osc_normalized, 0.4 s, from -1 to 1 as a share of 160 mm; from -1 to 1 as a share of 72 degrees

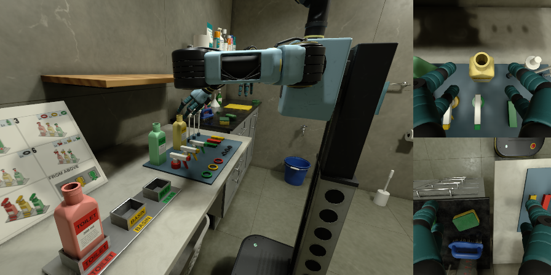R 348 -348 255, 0 0 -100, 0 100 0, 112, tips 19 -66 131, 19 66 131, -19 66 131, -19 -66 131. L 503 70 196, 64 2 -77, 3 -100 0, 68, tips 19 42 131, 19 -42 131, -19 -42 131, -19 42 131. Base. Camera 70 795 376, 39 -86 -34, -90 -43 4

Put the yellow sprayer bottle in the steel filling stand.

[0.000, 0.000, 0.000, 0.000, 0.000, 0.000, -1.00, 0.000, 0.000, 0.000, 0.000, 0.000, 0.000, 0.000, 0.000, 0.000, 0.000, 0.000, 0.000, 0.167, 0.011, -0.359, 0.000, 0.000, 0.000, -0.21, 0.000, 0.000, 0.000, 0.000, 0.000, 0.000, 0.000, 0.000, 0.000, 0.000, 0.000, 0.000, 0.000, 0.000, 0.000]
